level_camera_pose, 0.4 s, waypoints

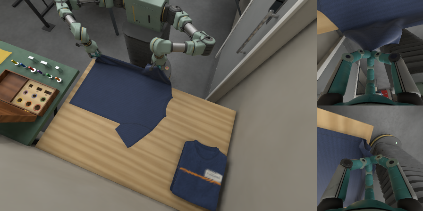R -435 941 730, 5 99 12, 58 -13 80, 0, tips 0 -6 142, 7 2 143, -8 1 142. L 42 857 589, 6 98 16, -100 5 7, 0, tips 0 9 143, 7 -3 143, -7 -3 142. Base. Camera 1822, 4 94 33, 100 -4 0
R391735432505599512558487580000t500500500i500500500m500500500 L510714397506598516400505507000t500500500i500500500m500500500 B500500500

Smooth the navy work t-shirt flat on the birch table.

R389734427507598519558481579018t500516490i474488479m527489479 L504710382504599512400504507017t500481488i475513480m525513480 B500499501
